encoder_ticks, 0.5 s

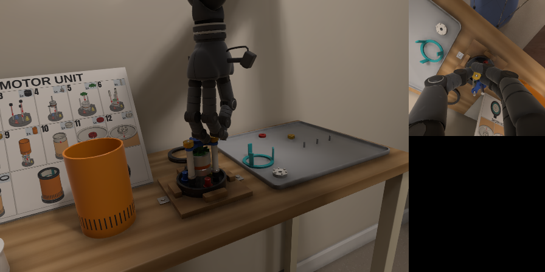R joints 91 27 -114 128 -71 -13 88, 517 -71 135, -1 0 -100, -18 98 0, 3, tips 0 -19 176, 15 -3 172, -15 17 178. Torso joints 897. Base. Camera 163 308 307, 68 -66 -32, -71 -70 -7
3085,2357,756,3501,1237,1903,3048,3,0,-19,176,15,-3,172,-15,17,178,897,0,0,2048

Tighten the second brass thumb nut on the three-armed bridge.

3094,2355,741,3500,1251,1902,2715,8,0,-20,175,15,-1,172,-15,19,178,898,0,0,2048
